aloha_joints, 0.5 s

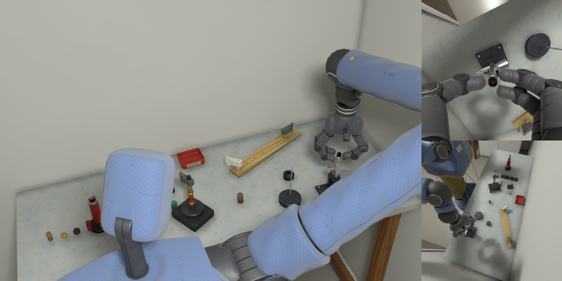R joints 14 126 -21 119 -68 29 51, 453 -686 151, 1 1 -100, 47 88 1, 18, tips 0 -21 158, 15 20 160, -15 19 160. Torso joints 543. Base. Camera -548 7 1211, 74 -21 -64, -32 -95 -5
[0.248, 2.205, -0.365, 2.071, -1.190, 0.499, 0.892, 0.12, 0.000, -0.021, 0.158, 0.015, 0.020, 0.160, -0.015, 0.019, 0.160, 0.543, 0.000, 0.000, 0.000]

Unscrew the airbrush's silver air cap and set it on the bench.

[0.301, 2.150, -0.352, 2.070, -1.282, 0.475, 1.830, 0.12, 0.000, -0.021, 0.158, 0.015, 0.021, 0.160, -0.015, 0.019, 0.160, 0.543, 0.000, 0.000, 0.000]
